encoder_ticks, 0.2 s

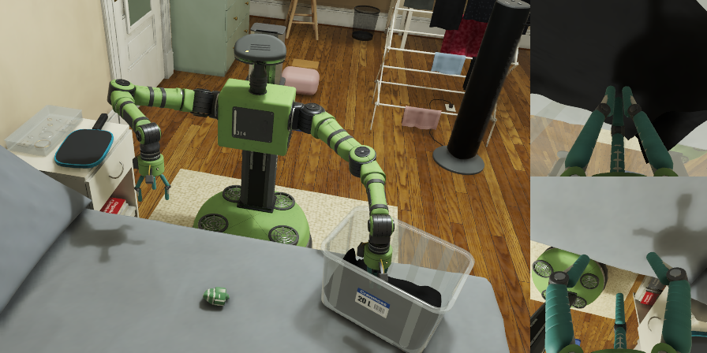R joints 120 61 -116 112 -80 79 -3, 462 -269 174, 13 5 -99, 77 -64 7, 89. L joints 90 46 -104 39 95 -77 -150, 582 503 67, 6 12 -99, 60 -80 -6, 14. Torso joints 374. Camera 1692 281 1222, -80 -11 -58, -18 98 6
3411,2746,733,3322,1134,2941,2015,89,3067,2571,864,2489,3127,1176,341,14,374

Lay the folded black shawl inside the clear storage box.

3411,2746,732,3322,1134,2941,2015,89,3036,2559,871,2466,3129,1198,330,14,374
